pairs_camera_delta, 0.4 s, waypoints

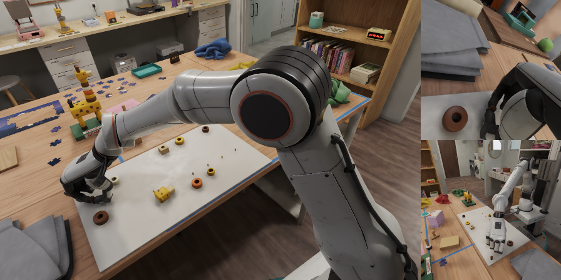R -348 184 733, 1 78 63, -100 -4 7, 0, tips 24 50 155, 26 80 156, 9 62 104, -14 57 93, -30 56 84. Base. Camera 586, -7 -78 -63

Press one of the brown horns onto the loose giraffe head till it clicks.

position x=+8 y=-10 z=-9 rotation rx=+0.0 ry=-0.4 rz=-0.3 grip=+1 thumb thumb_x=+1 thumb_y=+7 thumb_z=-3 index index_x=+1 index_y=-6 index_z=-2 middle middle_x=+0 middle_y=+0 middle_z=-8 ring ring_x=+0 ring_y=+0 ring_z=-7 little little_x=+1 little_y=+1 little_z=-6 | base forward=+0 left=+0 turn_left=+0.0
